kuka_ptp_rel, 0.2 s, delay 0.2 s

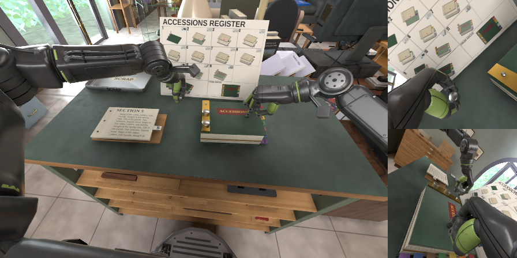R joints 66 51 -57 94 115 -61 -46, 497 -130 69, 7 35 -93, 19 92 35, 0, tips 21 44 80, 17 49 125, 6 44 75, -10 40 66, -20 34 61. L joints 105 36 -105 95 71 -60 58, 576 126 57, 0 0 -100, -99 15 0, 16, tips 15 -32 123, 24 -63 125, 6 -64 125, -10 -43 56, -22 -42 51. Torso joints 324. Base. Head 7 49. Camera 98 9 430, 65 8 -75, 12 -99 0

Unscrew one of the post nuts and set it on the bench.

L: PTP_REL {A1 -2.40, A2 0.78, A3 0.62, A4 -2.26, A5 3.75, A6 2.42, A7 -9.55}
L: GRIP(0.7)
